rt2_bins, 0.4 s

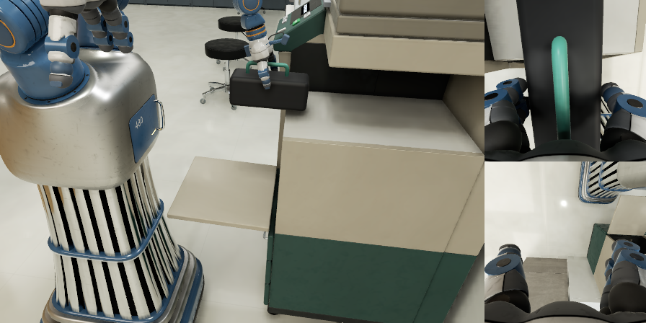R 301 -400 1188, 0 0 -100, 0 100 0, 115, tips 0 -72 116, 15 70 117, -15 70 117. L 487 242 946, 31 0 -95, 0 -100 0, 95, tips 0 59 117, 14 -59 118, -16 -59 117. Camera 565 -841 1330, -12 83 -54, 99 15 1

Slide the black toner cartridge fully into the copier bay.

0 128 128 128 128 128 128 0 128 128 128 128 128 128 128 128 128 65 128 128 128 128 128 76 128 128 128 128 128 128 128 128 128
